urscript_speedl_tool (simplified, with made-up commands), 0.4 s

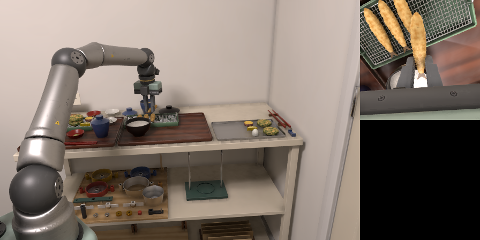R -147 418 1198, 1 100 3, 96 0 -29, 17. Base. Camera 1333, -1 37 93, 100 4 0

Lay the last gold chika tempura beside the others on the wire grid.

speedl(in_tool([0.019, -0.180, 0.029, 0.01, 0.00, -0.64]), a=5)
rq_move(219)
set_base([0.000, 0.000, 0.000])
